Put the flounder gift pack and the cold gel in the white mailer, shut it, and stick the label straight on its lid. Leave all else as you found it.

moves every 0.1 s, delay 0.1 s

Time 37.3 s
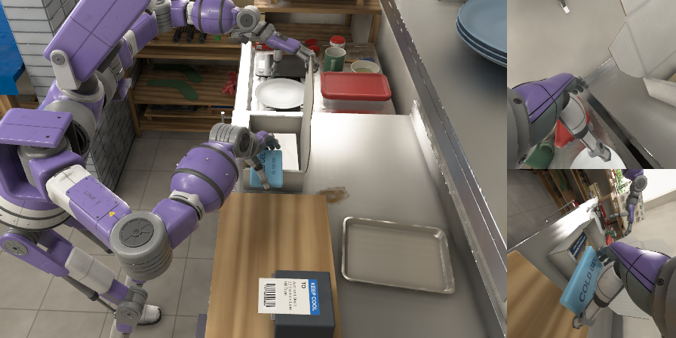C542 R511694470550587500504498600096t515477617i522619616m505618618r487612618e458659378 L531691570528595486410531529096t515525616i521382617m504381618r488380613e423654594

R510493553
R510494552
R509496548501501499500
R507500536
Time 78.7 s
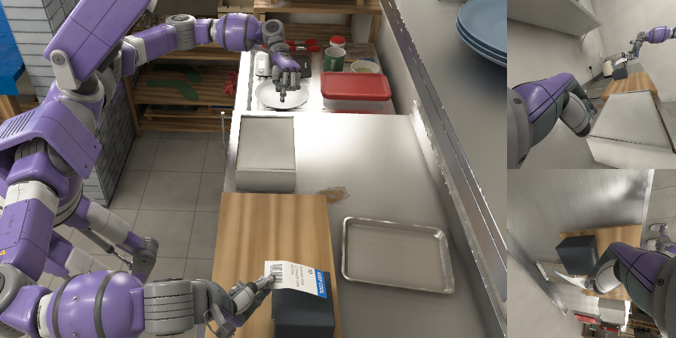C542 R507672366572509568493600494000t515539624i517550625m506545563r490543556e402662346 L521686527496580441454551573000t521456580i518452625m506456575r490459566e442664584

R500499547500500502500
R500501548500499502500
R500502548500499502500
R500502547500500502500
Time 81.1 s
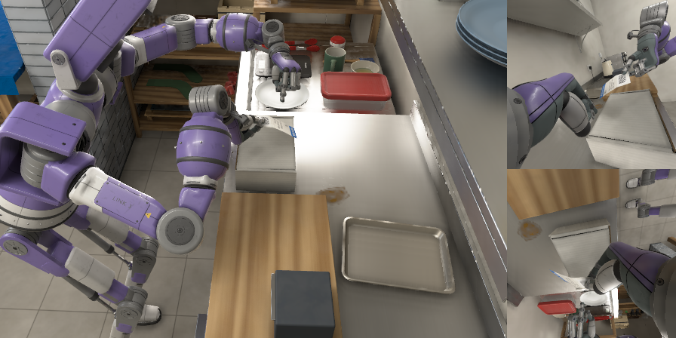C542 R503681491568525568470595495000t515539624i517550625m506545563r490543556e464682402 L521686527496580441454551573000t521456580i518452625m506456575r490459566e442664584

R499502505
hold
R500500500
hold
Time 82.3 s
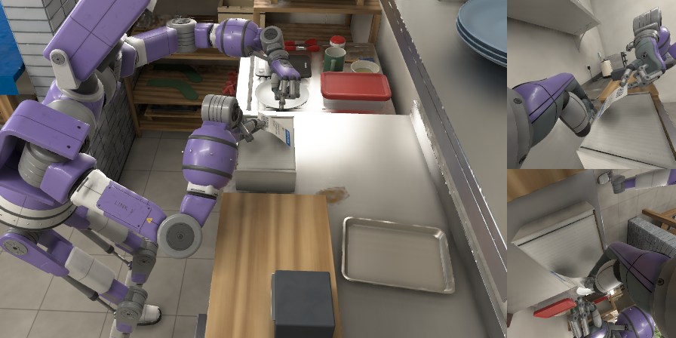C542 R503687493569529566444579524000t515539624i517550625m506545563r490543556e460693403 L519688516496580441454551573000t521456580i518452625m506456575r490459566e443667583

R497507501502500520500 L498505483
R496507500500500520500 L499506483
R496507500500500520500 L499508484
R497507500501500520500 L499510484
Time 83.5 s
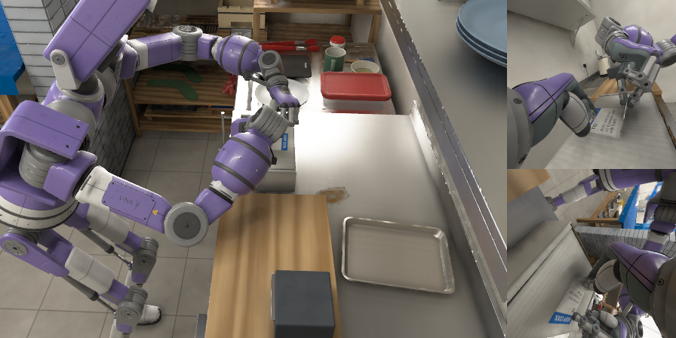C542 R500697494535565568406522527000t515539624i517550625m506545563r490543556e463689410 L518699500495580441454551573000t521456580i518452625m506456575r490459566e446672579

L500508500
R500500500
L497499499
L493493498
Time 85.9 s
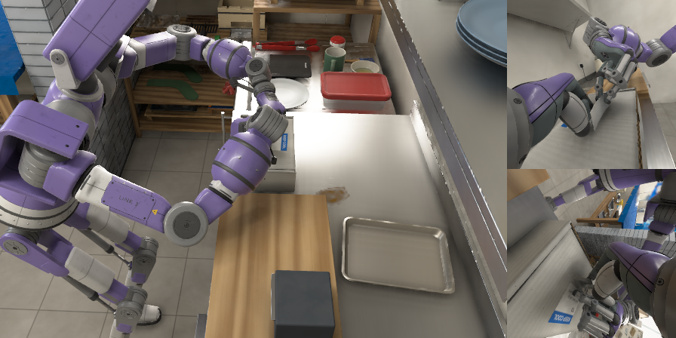C542 R500697494534565568406522527003t516528624i518547624m506545563r490543556e463689410 L509701497496580440454552572000t521456580i517452625m506456575r490459566e441672583

Li500501500
Li500501500
hold
Li500499500
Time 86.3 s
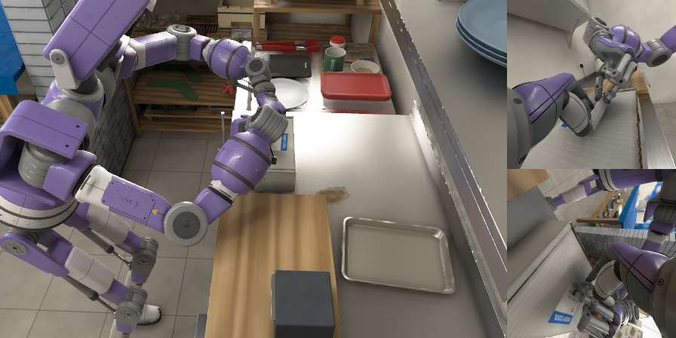C542 R500697494534565568406522527003t515528623i518546624m506545563r490543556e463689410 L509701497496580440454552572000t521456580i517452624m506456575r490459566e441672583

R498501500
R495502500
R492503500 Li499497501
R491503500 Li499498501
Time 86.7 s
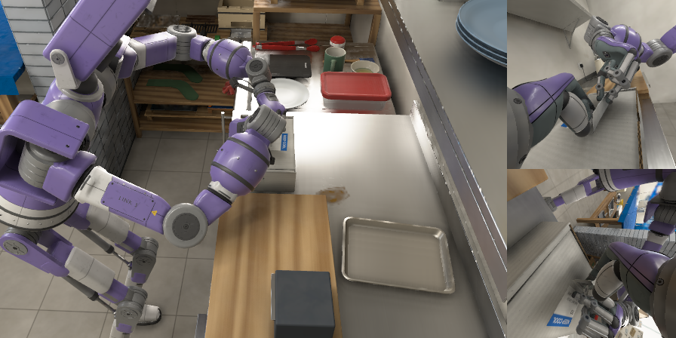C542 R498697494535565568406522527003t515528623i518546624m506545563r490543556e463690409 L509701497496580440454551572000t521456580i517453624m506456575r490459566e441672583

R492499500 Li499497501
R492493500
R491487499
R490483500
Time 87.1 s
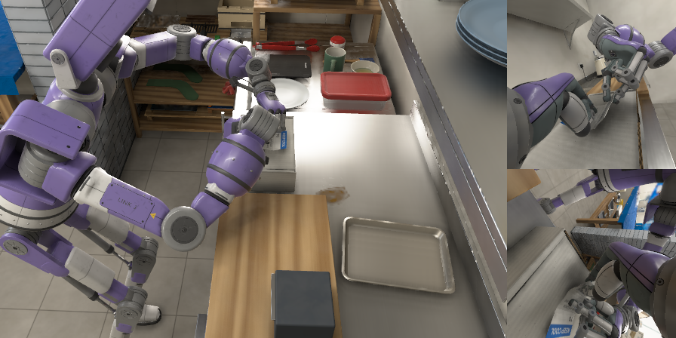C542 R495695494535565567406522527002t515528623i518544623m506545563r490543556e462691408 L509701497496580440454552572000t521456580i517450625m506456575r490459566e441672583

R489482497500500496500
R486484493500500491500 Li500502499
R483487488500500486500 Li500503499
R480490485499499482500 Li500502499
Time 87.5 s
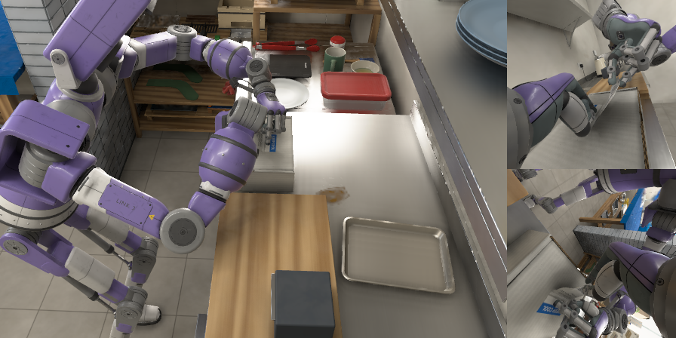C542 R489688491543560567410533527003t515528623i518545624m506545563r490543556e461689403 L509701497496580440454552572000t521456580i517449625m506456575r490459566e441672583

R482493485499500482500 Li500501500
R484495485499500483500 Li500501500
R487496488499500486500 Li500503499
R490498491500500490500 Li500504499
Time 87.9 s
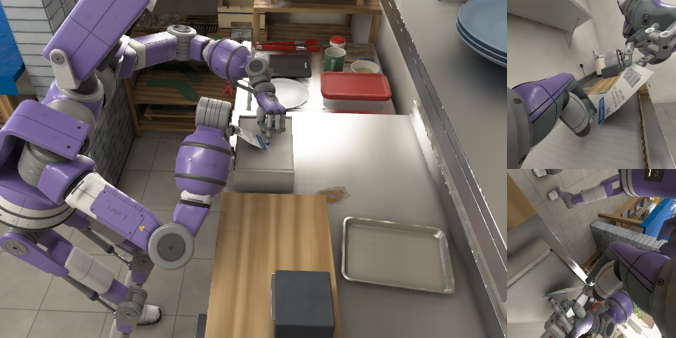C542 R483685485557548567421556527003t515528623i518546624m506545563r490543556e458690394 L509702497496580440454551572000t521456580i517450625m506456575r490459566e441672583

R495499495500499494500
hold
Li500504499
R500500500
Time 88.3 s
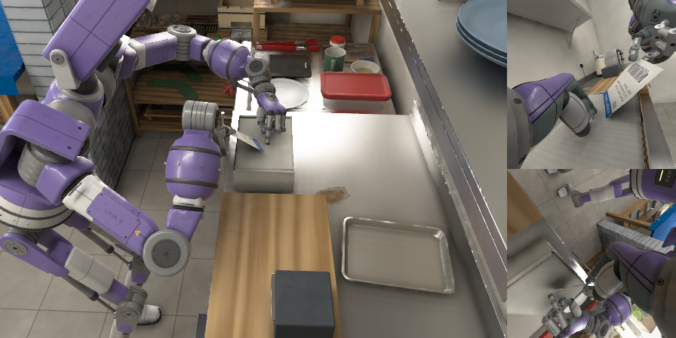C542 R481685483559545567424560526003t515528623i518546624m506545563r490543556e457690392 L509702497496580440454551572000t521456580i517451625m506456575r490459566e441672583

Rt500501500
Rt500503501
hold
Rt500503500
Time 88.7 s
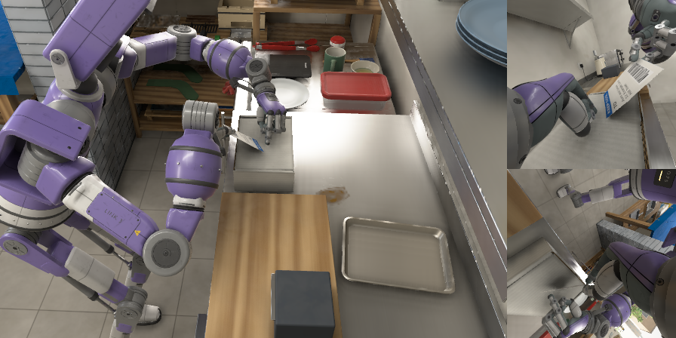C542 R481685483559545567424560526001t515530624i518546624m506545563r490543556e457690392 L509701497496580440454552572000t521456580i517451625m506456575r490459566e441672583

Rt500502500 Li501505498
hold
hold
Li500504499
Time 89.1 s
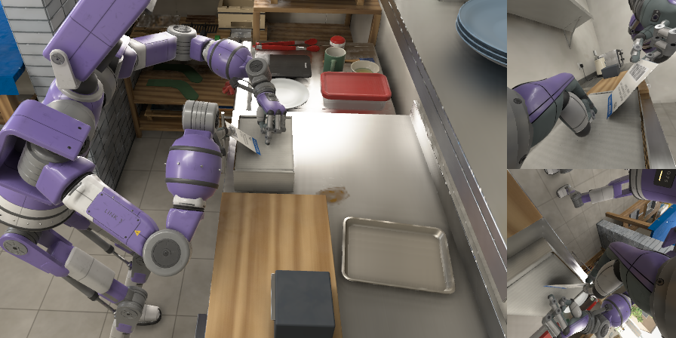C542 R481685483559545567424560526000t515531624i518546624m506545563r490543556e457690392 L510701497496580440454552572000t521456580i517451625m506456575r490459566e441672583

hold
hold
Rt500503500 Li501506498
Rt500504500
hold
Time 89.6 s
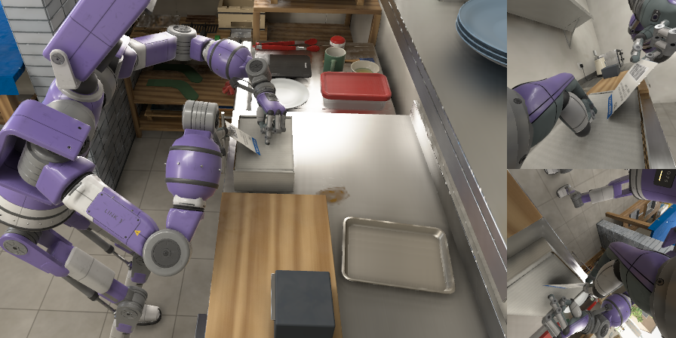C542 R481685483559545567424560526000t516533625i518547624m506545563r490543556e457690392 L510702497496580440454552572000t521456580i517452625m506456575r490459566e441672583

Rt500504500
Rt500504500
Rt500505500
hold
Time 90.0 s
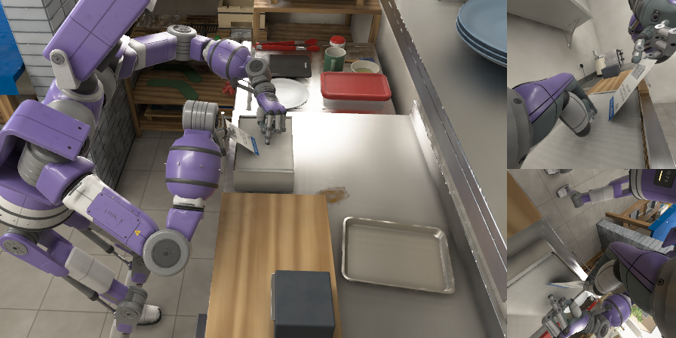C542 R481685483559545567424560526000t516535625i517548624m506545563r490543556e457690392 L510702497496580440454552572000t521456580i517452625m506456575r490459566e441672583

hold
Rt500502499
hold
hold
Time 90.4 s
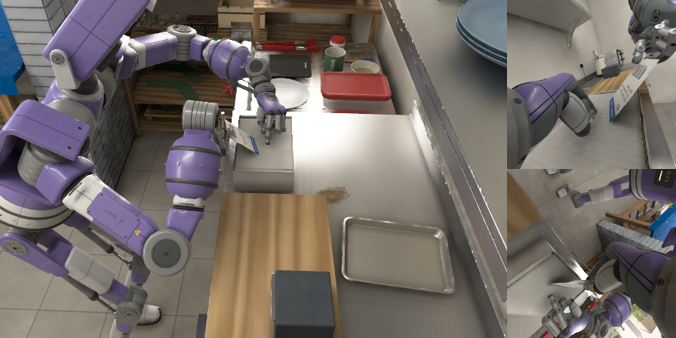C542 R481685483559545567424560526000t515535625i517548625m506545563r490543556e457690392 L510702497496580440454552572000t521456580i517452625m506456575r490459566e441672583

hold
R501494500 L500493501
R501489501500501499500 L501483503
R504489503500502497500 L505477512i500501500e499487504
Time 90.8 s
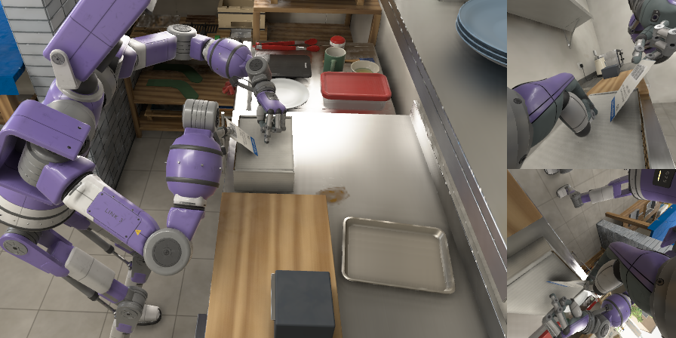C542 R482682483559545567425560526000t515535625i517548625m506545563r490543556e458689393 L510698498496580441454551572000t521456580i518456623m506456575r490459566e441671584

R507493504500503495500 L508479522i500498501
R511499506500504492500 L511482529
R513504508500504490500 L513486531
R514506509500504490500 L513488531i499498501
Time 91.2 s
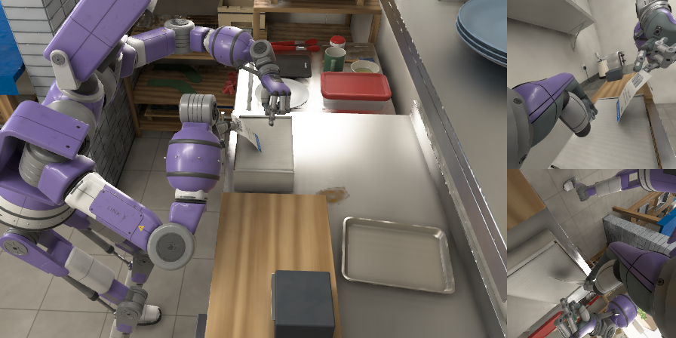C542 R487682486568537563435569531000t515535625i517548625m506545563r490543556e459688394 L515690511496580441454551573000t521456580i518454624m506456575r490459566e440667585

R515506508500505490500 L512488530
R515505508501505490500 L510491524
R514505508501505489500 L507493517
R514505508500505489500 L504497509
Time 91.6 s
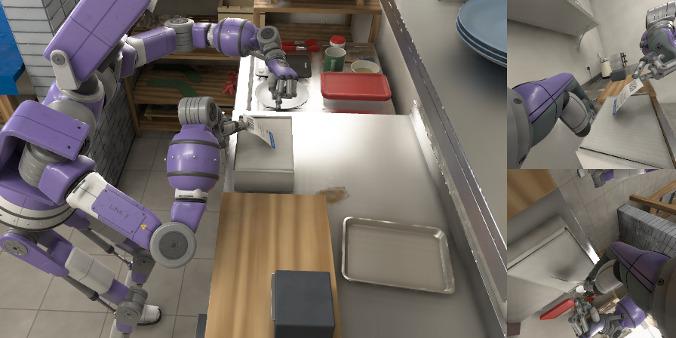C542 R493683489577526558447577535000t515535625i517548625m506545563r490543556e459690397 L518686520496580440454551572000t521456580i517453624m506456575r490459566e441666585

R514505508500505490500
R513506508500504491500
R511505506500504492500
R506502503
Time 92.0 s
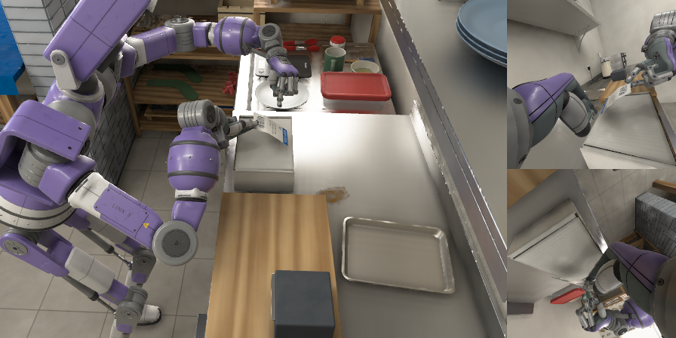C542 R499685492583515553460583538000t515535625i517548625m506545563r490543556e458693399 L518686520496580441454551573000t521456580i517453624m506456575r490459566e441666584

R502501501
hold
hold
R499504500503500505500 L499502492e500497500
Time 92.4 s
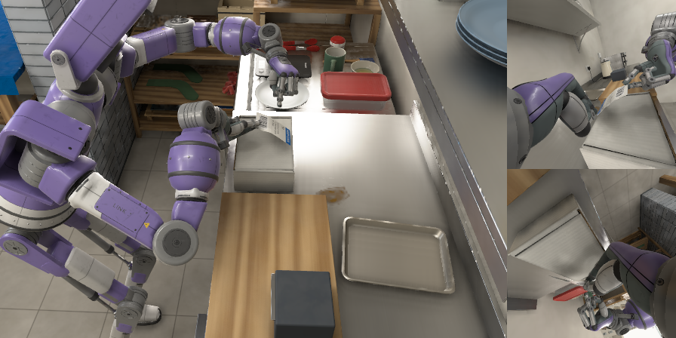C542 R500685493584515553461584539000t515535625i517548625m506545563r490543556e458693400 L518686520496580441454551573000t521456580i517453624m506456575r490459566e441666584

R498508501504500511500 L498504483
R497510500503500514500 L498506479
R494510500502500515500 L498508478
R493509500501500516500 L498509479500499500500
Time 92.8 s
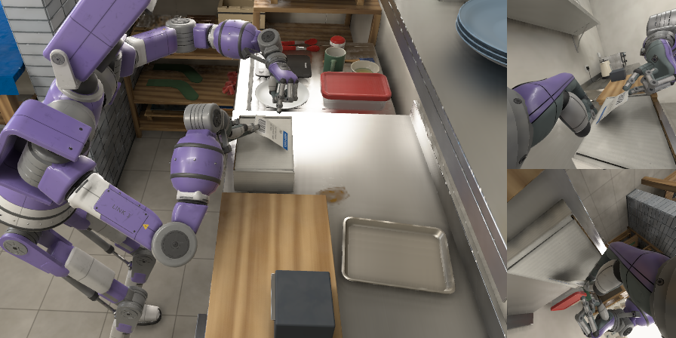C542 R497690493579530554444571542000t515535625i517548625m506545563r490543556e458695400 L518689511496580441454551573000t521456580i517453624m506456575r490459566e442667584

R493509501500500516500 L498511480
R495509501500500516500 L499512482
R497510500501500515500 L499513482
R499509500501500514500 L499512483
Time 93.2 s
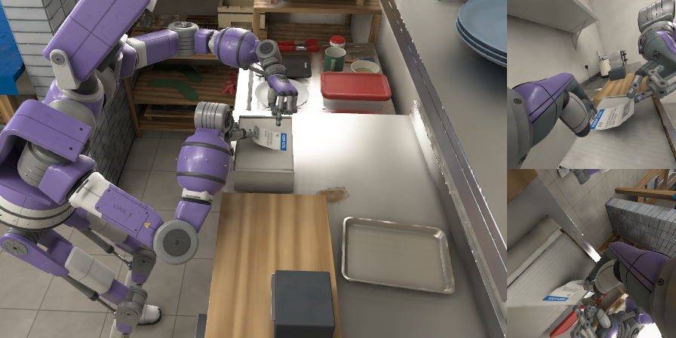C542 R495695493570547554429556543000t515535625i517548625m506545563r490543556e458695402 L517694503496580441453551572000t521456580i517453624m506456575r490459566e444669582

R500508500500500512500 L500510487
R500505500500500507500 L500506493
hold
hold
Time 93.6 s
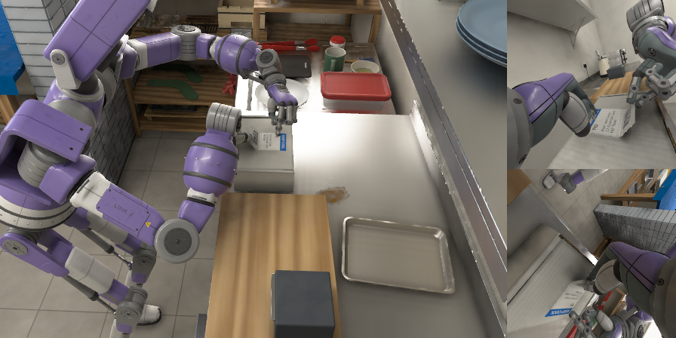C542 R495697493565553554424550543000t515535625i517548625m506545563r490543556e458695403 L517696500496580441453551572000t521456580i517453624m506456575r490459566e445671581

hold
L501505498e502499499
L502510497
L502511497
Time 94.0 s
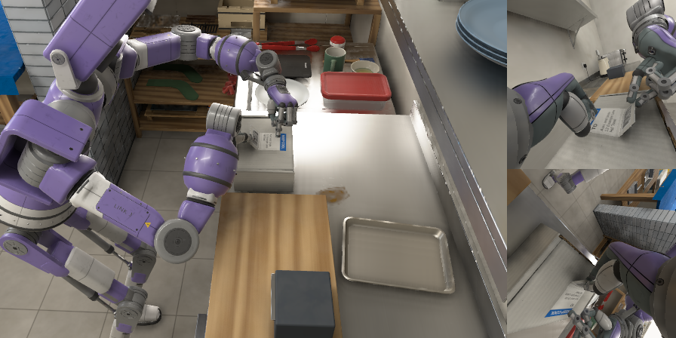C542 R495697493565553554424550543000t515535625i517548625m506545563r490543556e458695403 L517698499496580441453551572000t521456580i517453624m506456575r490459566e446671580

L501509499
L500508500
L500506500
L500505500
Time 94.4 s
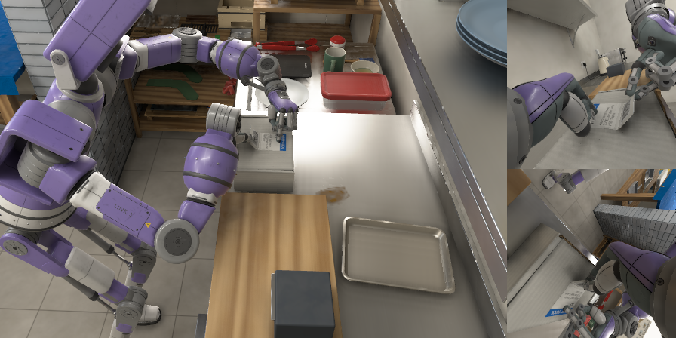C542 R495697493566553554425550543000t515535625i517548624m506545563r490543556e458695403 L518701499496580440454551572000t521456580i517453624m506456575r490459566e446673580

hold
hold
L500503499i500498501
L496497499
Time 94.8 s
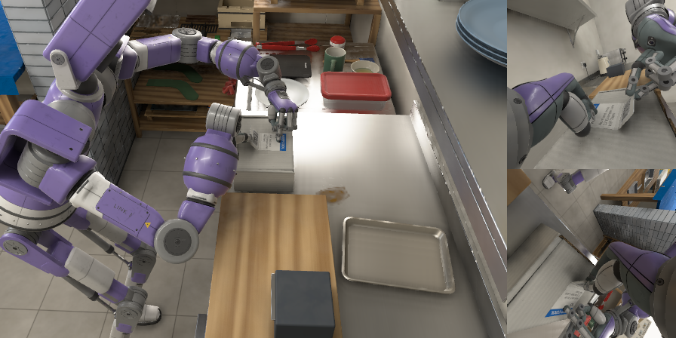C542 R495697493565553554425550543000t515535625i517548624m506545563r490543556e458695403 L518701499496580440454551572000t521456580i517453624m506456575r490459566e446673580

L490491499
L483491499
L479496499i500501500
R500500500 L483503499
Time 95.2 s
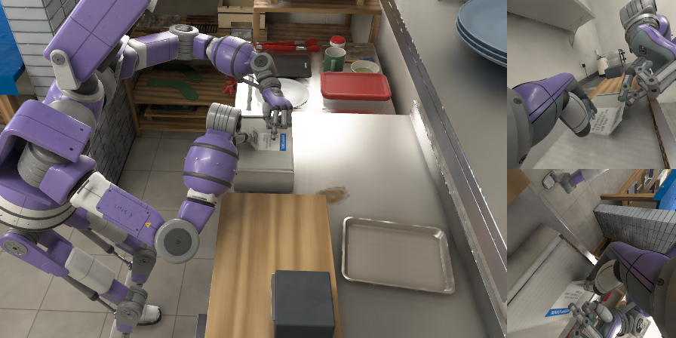C542 R495697493565553554425550543000t515535625i517548624m506545563r490543556e458695403 L510699499496580441453551572000t521456580i517451625m506456575r490459566e441671583

L489507499
L495510500
L498509500
L500506500e500499500
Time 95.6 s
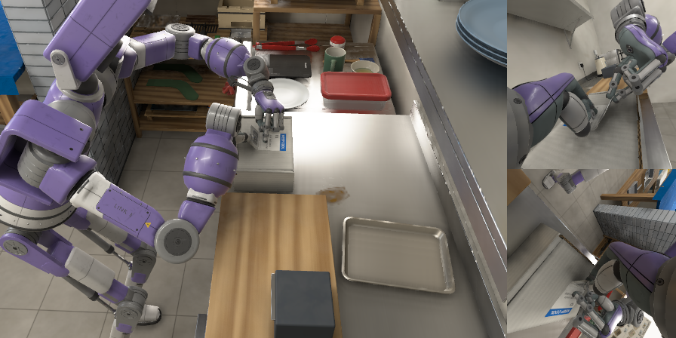C542 R495697493565553554425550543000t515535625i517548624m506545563r490543556e458695403 L508701498496580440453551572000t521456580i518453624m506456575r490459566e439672585

hold
hold
hold
Rt500496500i500501500 Li499499500
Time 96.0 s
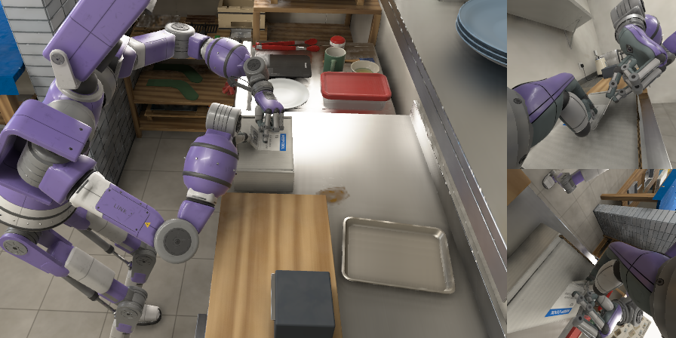C542 R495697493565553554425550543000t515535625i517548624m506545563r490543556e458695403 L508701498496580440453552572000t521456580i518453624m506456575r490459566e439671585

Rt501495500
Rt502495500 Li499498501
Rt501494500i500501500 L500505500
Rt499493500
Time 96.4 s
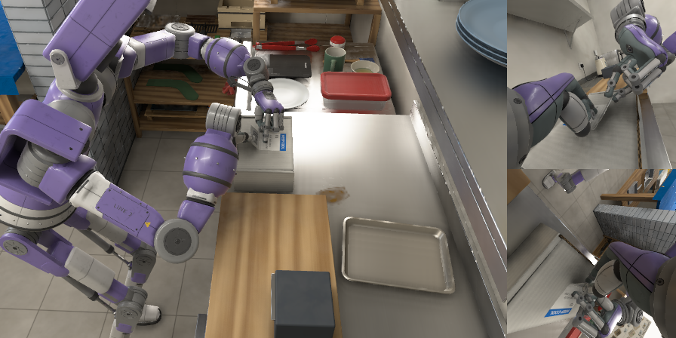C542 R495697493565553554425550543001t517529625i518546624m506545563r490543556e458695403 L508701499496580440453552572000t521456580i517452625m506456575r490459566e439671585

Rt498492500
Rt498492500 Li500501500
Rt498492500
Rt498492500
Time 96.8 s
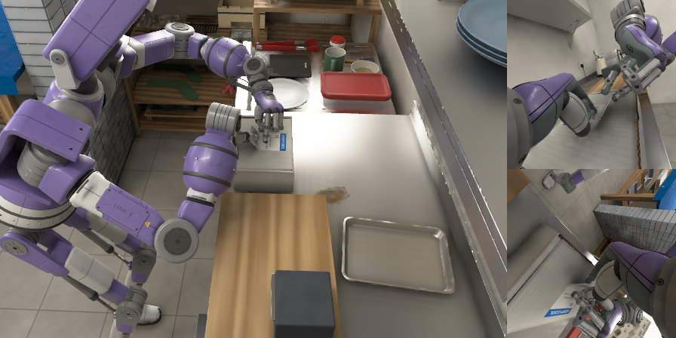C542 R495697493565553554425550543012t514518625i518545623m506545563r490543556e458695403 L508701499496580440454552572000t521456580i517452625m506456575r490459566e439671585

Rt498494500
hold
hold
hold
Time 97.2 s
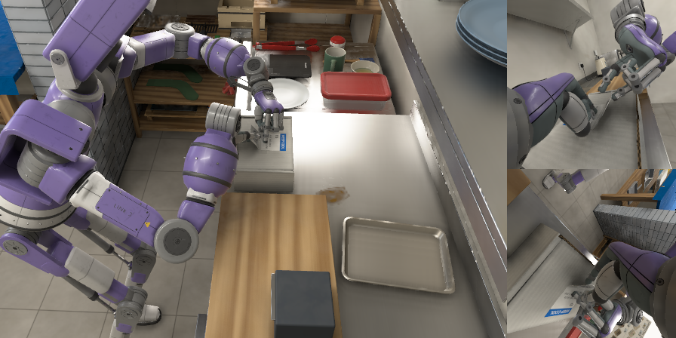C542 R495697493566553554425550543016t513514625i518544623m506545563r490543556e458695403 L508701499496580440453552572000t521456580i517452625m506456575r490459566e439671585

Rt500501500
Rt500502500
R500500500500500501500
Rt500502500
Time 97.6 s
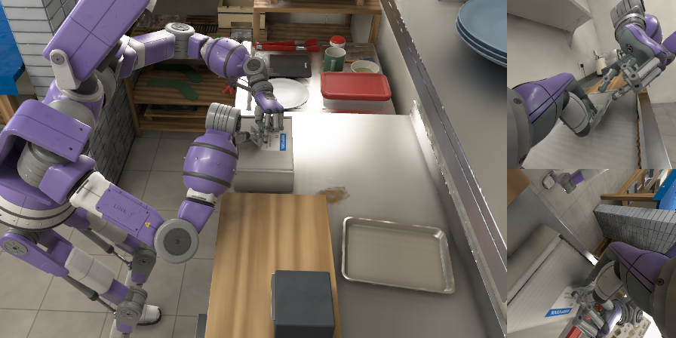C542 R495697493565553554424549543015t513515625i518543623m506545563r490543556e458695403 L508701499496580440453552572000t521456580i517452625m506456575r490459566e439671585

R501500500500500502500
R501501500
R500501500500500502500
hold
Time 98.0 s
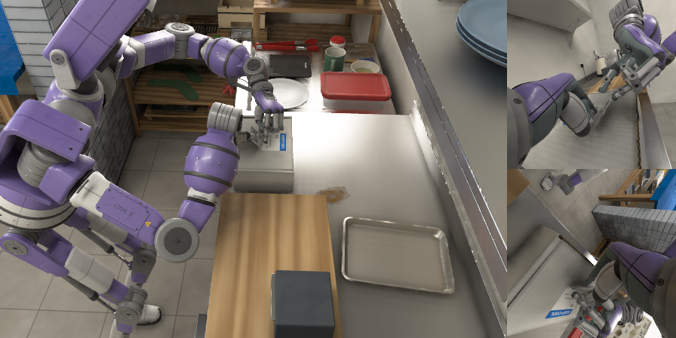C542 R495697493564555554423547543013t513516625i518543623m506545563r490543556e459695404 L508701499496580440453552572000t521456580i517452625m506456575r490459566e439671585

R500500500500500501500
R501500500500500502500
hold
R500501500500500501500
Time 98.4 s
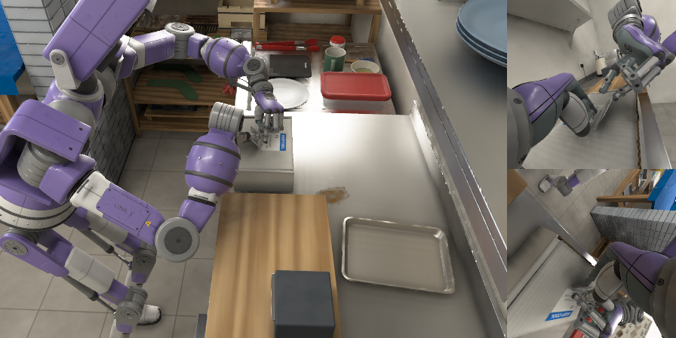C542 R495697493563556554422546543013t513516625i518543623m506545563r490543556e459695404 L508701499496580440453552572000t521456580i517452625m506456575r490459566e439671585

R500501500500500502500
hold
R501500500500500501500
R500500500500500502500
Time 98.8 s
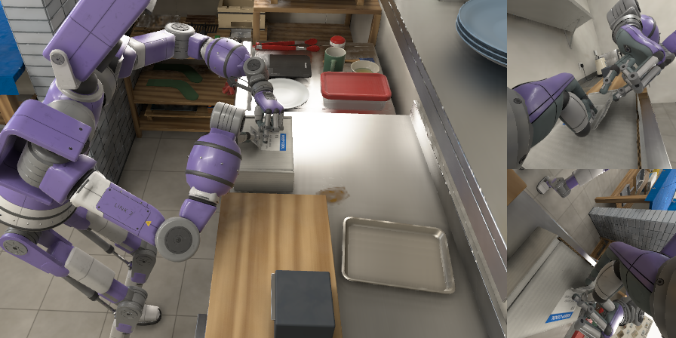C542 R494697493561558554421544543013t513516625i518543623m506545563r490543556e459695404 L508701499496580440453552572000t521456580i517452625m506456575r490459566e439671585

hold
R500501500501500501500
R500501500501500502500
R501501500500500502500
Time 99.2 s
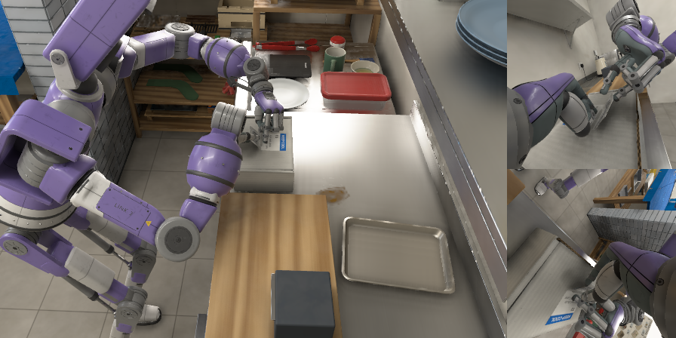C542 R494698493560559554420541543013t513516625i518543623m506545563r490543556e459695404 L508701499496580440453552572000t521456580i517452625m506456575r490459566e439671585

R501500500
R500500500500500501500
R500500500500500502500
R500501500500500502500
